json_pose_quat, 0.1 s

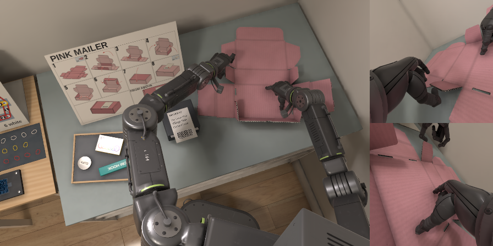R 623 -36 810, 1 0 -100, 72 70 1, 62, tips 12 -12 102, 12 88 104, 5 37 62, -8 34 56, -18 33 50. L 676 163 853, 26 -28 -93, -88 34 -34, 25, tips 13 -14 90, 13 -67 91, 5 -36 62, -8 -34 56, -18 -33 50. Base. Camera 110 186 1888, 29 7 -95, 26 -97 0
{"right": {"position": [0.623, -0.036, 0.810], "rotation": [0.005, 0.389, 0.921, 0.002], "gripper": 0.062, "thumb": [0.012, -0.012, 0.102], "index": [0.012, 0.088, 0.104], "middle": [0.005, 0.037, 0.062], "ring": [-0.008, 0.034, 0.056], "little": [-0.018, 0.033, 0.050]}, "left": {"position": [0.676, 0.163, 0.853], "rotation": [0.030, -0.544, 0.817, -0.190], "gripper": 0.025, "thumb": [0.013, -0.014, 0.090], "index": [0.013, -0.067, 0.091], "middle": [0.005, -0.036, 0.062], "ring": [-0.008, -0.034, 0.056], "little": [-0.018, -0.033, 0.050]}, "base": [0.000, 0.000, 0.000]}

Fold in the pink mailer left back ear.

{"right": {"position": [0.621, -0.037, 0.796], "rotation": [0.001, 0.387, 0.922, 0.001], "gripper": 0.046, "thumb": [0.016, 0.000, 0.105], "index": [0.016, 0.083, 0.106], "middle": [0.005, 0.037, 0.063], "little": [-0.018, 0.032, 0.050]}, "left": {"position": [0.685, 0.127, 0.864], "rotation": [0.050, -0.543, 0.808, -0.226], "gripper": 0.024, "thumb": [0.022, -0.015, 0.089], "index": [0.014, -0.066, 0.092], "middle": [0.006, -0.037, 0.062]}, "base": [0.000, 0.000, -0.001]}
